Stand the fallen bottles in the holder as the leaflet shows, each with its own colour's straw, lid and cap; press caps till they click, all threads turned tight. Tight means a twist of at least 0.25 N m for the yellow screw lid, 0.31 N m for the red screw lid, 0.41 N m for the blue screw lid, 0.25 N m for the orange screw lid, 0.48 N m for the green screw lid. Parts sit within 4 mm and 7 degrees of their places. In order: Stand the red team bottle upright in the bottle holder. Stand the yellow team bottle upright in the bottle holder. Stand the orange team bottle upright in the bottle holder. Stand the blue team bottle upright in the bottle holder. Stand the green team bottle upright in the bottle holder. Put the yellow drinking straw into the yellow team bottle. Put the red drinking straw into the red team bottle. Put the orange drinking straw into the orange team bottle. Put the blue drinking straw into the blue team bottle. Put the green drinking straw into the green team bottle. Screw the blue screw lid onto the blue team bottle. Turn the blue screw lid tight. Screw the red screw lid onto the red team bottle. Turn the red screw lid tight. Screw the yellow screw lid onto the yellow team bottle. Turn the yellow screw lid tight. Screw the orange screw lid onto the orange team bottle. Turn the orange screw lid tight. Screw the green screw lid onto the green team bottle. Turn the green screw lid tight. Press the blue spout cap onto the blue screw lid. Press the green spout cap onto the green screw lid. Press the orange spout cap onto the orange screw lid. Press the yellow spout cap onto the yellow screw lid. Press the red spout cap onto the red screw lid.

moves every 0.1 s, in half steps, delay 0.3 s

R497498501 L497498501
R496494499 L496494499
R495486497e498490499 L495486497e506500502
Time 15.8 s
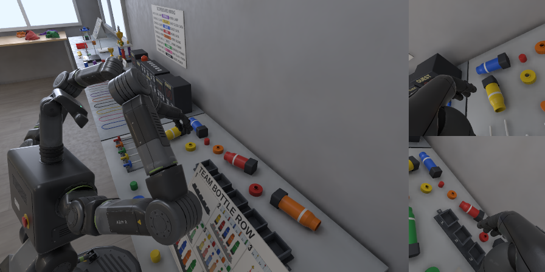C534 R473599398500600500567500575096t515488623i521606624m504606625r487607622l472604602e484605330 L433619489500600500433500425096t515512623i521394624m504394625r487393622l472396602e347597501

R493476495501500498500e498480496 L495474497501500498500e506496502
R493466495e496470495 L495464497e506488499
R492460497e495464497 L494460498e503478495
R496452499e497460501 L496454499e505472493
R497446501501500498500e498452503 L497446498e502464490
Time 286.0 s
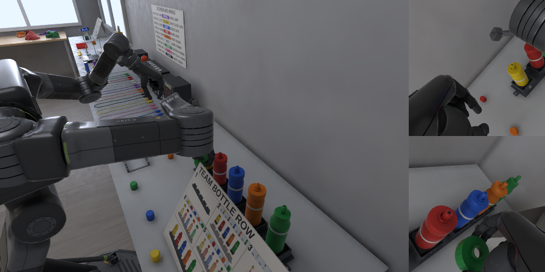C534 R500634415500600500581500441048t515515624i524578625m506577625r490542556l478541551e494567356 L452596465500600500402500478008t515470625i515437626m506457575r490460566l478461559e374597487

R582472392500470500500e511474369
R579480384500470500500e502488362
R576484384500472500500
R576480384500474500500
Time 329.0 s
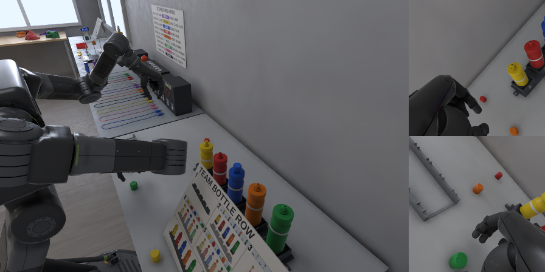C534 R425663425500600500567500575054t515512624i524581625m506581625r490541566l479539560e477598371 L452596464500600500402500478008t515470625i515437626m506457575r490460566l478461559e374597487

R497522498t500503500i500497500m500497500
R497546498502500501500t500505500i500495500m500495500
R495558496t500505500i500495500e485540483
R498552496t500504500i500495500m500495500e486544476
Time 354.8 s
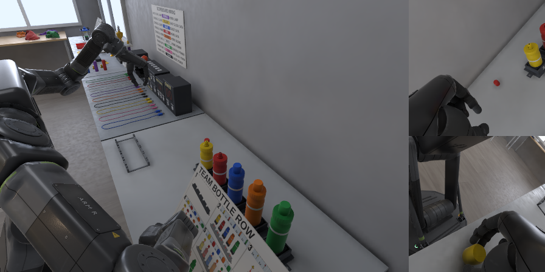C534 R461679348500600500415500553031t516522624i523568625m506569625r490540566l479539559e480581280 L434590488500600500402500478008t515470625i515437626m506457575r490460566l478461559e349590494

Rt500499500i500496500m500501500
Rt501505499i500499499m500498499
R499480502t502516496i499495498m500493497r500500498l500500498
R499446507t503526492i498490497m499489496r500500497
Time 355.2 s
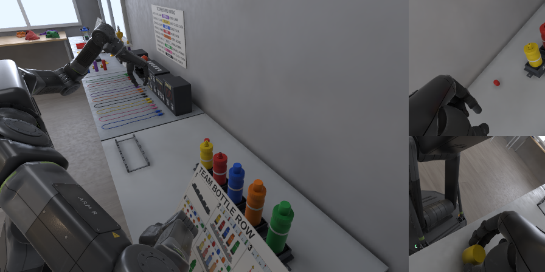C534 R461678349500600500415500553025t515525624i524564625m506565625r490540566l479539559e480581280 L434590488500600500402500478008t515470625i515437626m506457575r490460566l478461559e349590494

R501416528499502502500t502519495i499492498m499491497l501500497
R503406561499506502500t501518495i499490498m500490497r500500497
R502412591500508500500t501520494i498489497m500488496r500500497l501501498
R505424611500510500500t501522493i498489496m500488495l500500498
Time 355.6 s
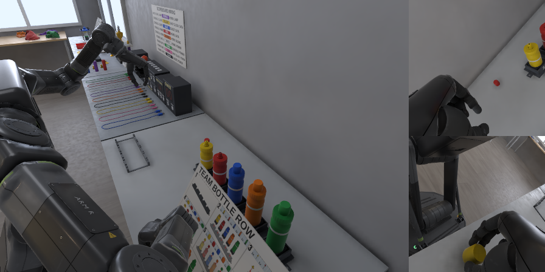C534 R461672349500600500415500553022t515528624i523564625m506565625r490540564l478539558e479579279 L434590488500600500402500478008t515470625i515437626m506457575r490460566l478461559e349590494

R507434620500512500500r500500497l500500498e544514573
R513442620500514500500l500500498
R520446620500518500500r500501497l500501498
R526448622500522500500
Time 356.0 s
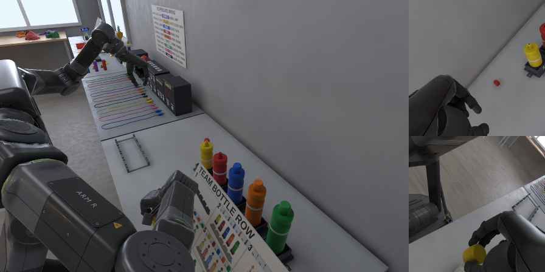C534 R462656368500600500418500558022t515527624i524563625m506565625r491540561l479540555e483578284 L433590488500600500402500478008t515470625i515437626m506457575r490460566l478461559e349590494

R533452620500526500500
R540454621500528500500t502524492m500488495r499501499l500501498
R547458618501532498500t502525491i498489496m500487495e522492588
R553460618501534498500t502526490r499501499e518488590
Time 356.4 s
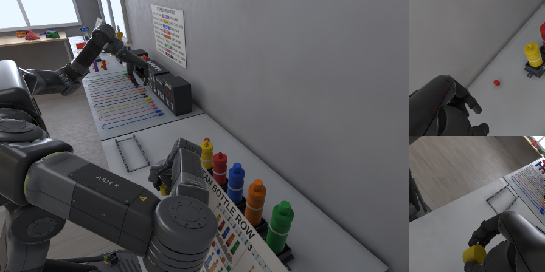C534 R467646391500600499426500567022t515527624i524562625m506565625r491541558l479541552e491580300 L434590488500600500402500478008t515470625i515437626m506457575r490460566l478461559e349590494

R558462614501538498500r500501499e513484587
R560464611501538498500t502525491i498488496m499486494
R563464608502538497500
R567464606502540497500
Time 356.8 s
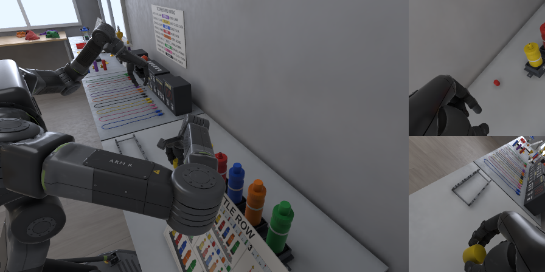C534 R477638415499600499443500582021t515528624i524563625m507565625r490542557l478542551e496579319 L434591488500600500402500478008t515470625i515437626m506457575r490460566l478461559e349590494

R573464595501538496500
R576470578500534497500e493482571
R568488556501526498500e492486555
R551516535501520498500
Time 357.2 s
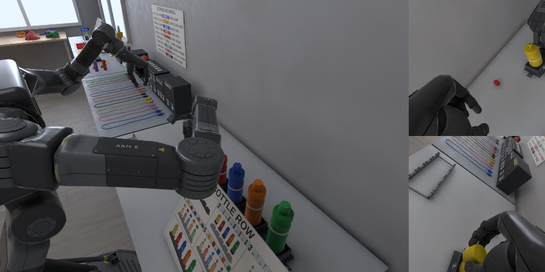C534 R490631437500600499466501594021t515528624i524563625m506565625r490542556l478542551e497577336 L434591488500600500402500478008t515470625i515437626m506457575r490460566l478461559e349590494

R530530516501514498500
hold
hold
hold
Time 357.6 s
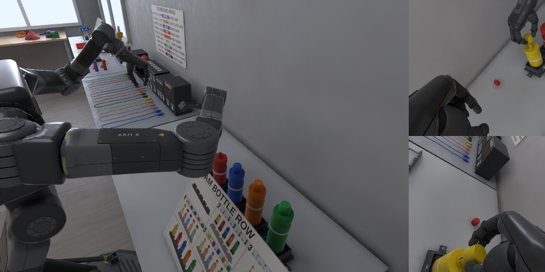C534 R502630448500600499483501598021t515528624i524563625m506565625r490542556l478542551e495575348 L433591488500600500402500478008t515470625i515437626m506457575r490460566l478461559e349590494

R500498497501500498500
hold
R500500497501500498500
R499500494502500497500
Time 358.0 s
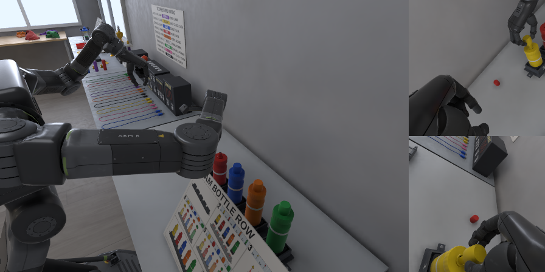C534 R502632448500600499485501599021t515528624i524563625m506565625r490542556l478542551e495576349 L433591488500600500402500478008t515470625i515437626m506457575r490460566l478461559e349590494

R497502490507500495500
R497510490
R499520494
R500522497
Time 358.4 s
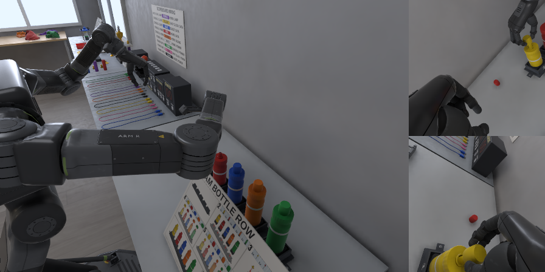C534 R503632448502600500485500599021t515528624i524563625m506565625r490542556l478542551e495576348 L433591488500600500402500478008t515470625i515437626m506457575r490460566l478461559e349590494

R498520499
R498516499
R498516499
R500512497
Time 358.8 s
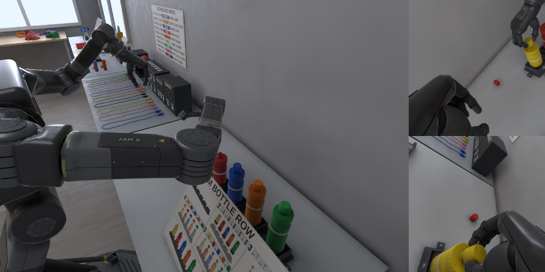C534 R503636447503600502485498599021t515528624i524563625m506565625r490542556l478542551e495578346 L433591488500600500402500478008t515470625i515437626m506457575r490460566l478461559e349590494

R500510497
R500510497
R500510497
R500514497t501525491r500501500
